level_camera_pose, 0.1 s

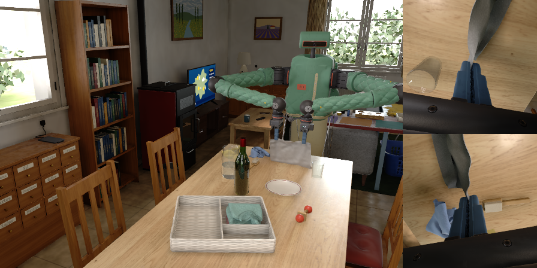R 460 635 1958, 0 100 0, -44 0 -90, 2. L 608 635 1885, 0 100 0, 44 0 90, 2. Base. Camera 811, 0 30 95, 100 0 0
R615659740500600500456500410002 L652659721500600500544500590002 B500500500

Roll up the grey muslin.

R616652739500600500457500410005 L653652721500600500543500590000
